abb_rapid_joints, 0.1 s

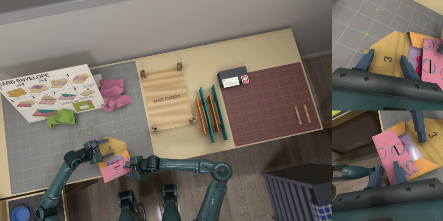R joints 83 34 -94 113 -78 43 -21, 367 50 835, -11 71 -70, 99 5 -10, 30. L joints 49 45 -46 101 -94 72 -34, 499 131 817, 17 -62 -76, -96 -27 0, 66. Torso joints 264. Base. Camera 440 -162 2092, 16 -2 -99, -15 -99 0
T_ROB_R: MoveAbsJ [83.4,34.4,-93.7,113.3,-77.9,43.1,-20.5], vmax, fine, tool0;
T_ROB_R: g_MoveTo 29.9;
T_ROB_L: MoveAbsJ [49.2,44.9,-45.7,100.7,-94.0,72.4,-33.5], vmax, fine, tool0;
T_ROB_L: g_MoveTo 65.7;
Set_torso [263.8];
Set_base [0.0,0.0,0.0];

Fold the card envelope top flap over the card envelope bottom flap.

T_ROB_R: MoveAbsJ [83.1,34.0,-94.0,112.9,-77.8,43.4,-20.6], vmax, fine, tool0;
T_ROB_R: g_MoveTo 30.0;
T_ROB_L: MoveAbsJ [48.9,44.8,-46.0,100.4,-94.2,72.3,-33.8], vmax, fine, tool0;
T_ROB_L: g_MoveTo 66.0;
Set_base [-0.1,0.0,0.0];
